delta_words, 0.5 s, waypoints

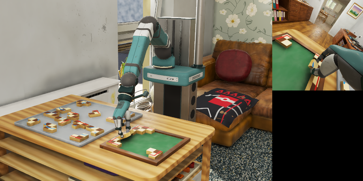R -49 561 1330, 17 98 -12, -58 0 -82, 14, tips 15 27 125, 15 67 125, 7 44 64. Base. Camera 610, 0 27 96, 100 0 0

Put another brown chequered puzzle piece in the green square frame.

R left 1 down 11 tipaway 0 close 14t500508498i501493498m500500500 B500500500
